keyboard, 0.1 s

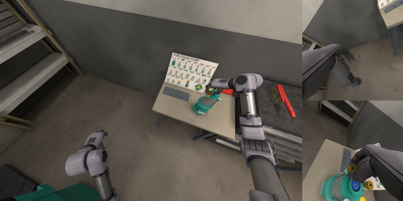R 414 590 390, 0 100 -1, -74 1 67, 16, tips 14 32 124, 22 64 125, 5 63 124, -11 40 63, -27 38 56. L -286 659 82, -5 100 -2, 12 -1 -99, 60, tips 15 -10 125, 24 -84 126, 5 -84 125, -14 -85 122, -36 -84 109. Base. Camera 1643, 0 87 49, 100 0 0

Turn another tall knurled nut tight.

R> e12 x15 thumb 1 2 -2 index 0 -1 -1 middle 0 -1 -1 little 0 0 -2
